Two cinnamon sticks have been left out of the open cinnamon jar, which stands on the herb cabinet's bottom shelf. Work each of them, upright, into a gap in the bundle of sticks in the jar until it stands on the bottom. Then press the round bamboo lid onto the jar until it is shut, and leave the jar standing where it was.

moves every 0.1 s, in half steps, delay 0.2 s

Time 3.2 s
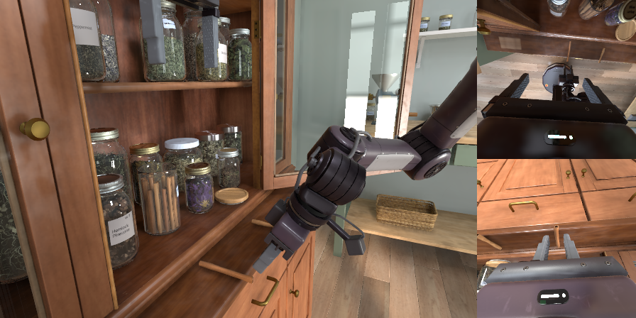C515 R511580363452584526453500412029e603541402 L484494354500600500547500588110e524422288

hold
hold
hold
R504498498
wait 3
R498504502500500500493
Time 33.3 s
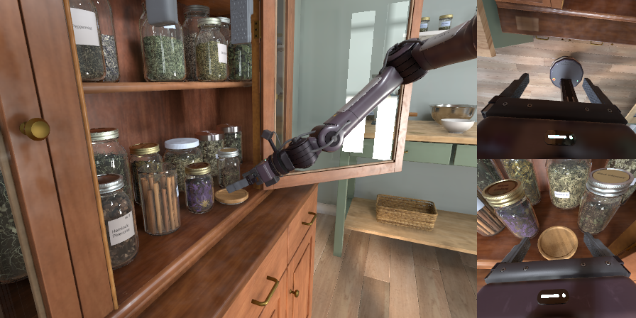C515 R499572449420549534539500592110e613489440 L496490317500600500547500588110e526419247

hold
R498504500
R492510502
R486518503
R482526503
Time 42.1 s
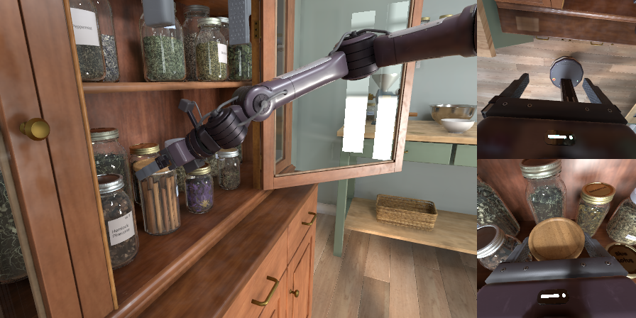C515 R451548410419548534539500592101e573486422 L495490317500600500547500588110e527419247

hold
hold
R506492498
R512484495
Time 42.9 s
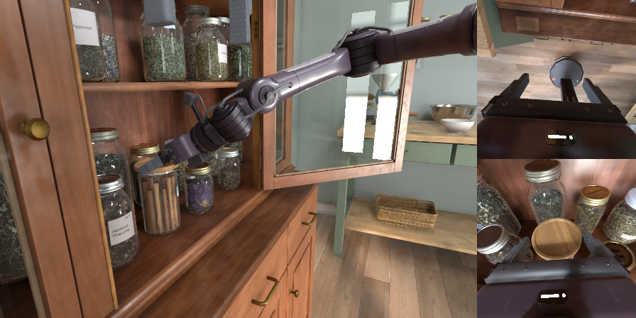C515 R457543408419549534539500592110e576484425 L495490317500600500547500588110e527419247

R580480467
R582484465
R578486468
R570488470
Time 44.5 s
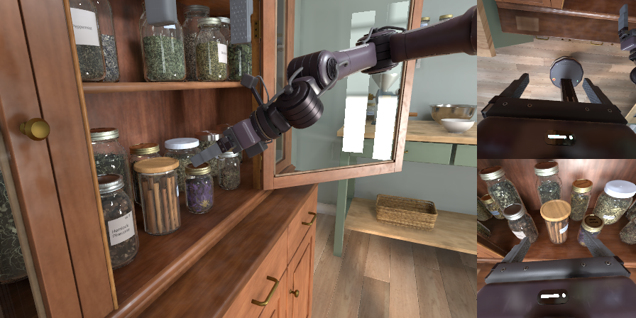C515 R485537396419549534539500592110e590483434 L496490317500600500547500588110e526419247

hold
hold
hold
hold
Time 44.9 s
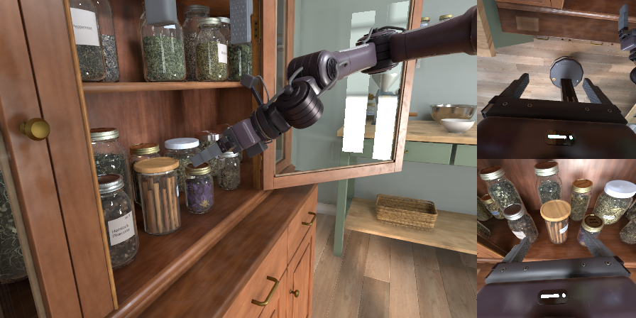C515 R485537396419549534539500592110e590483434 L496490317500600500547500588110e526419247

done
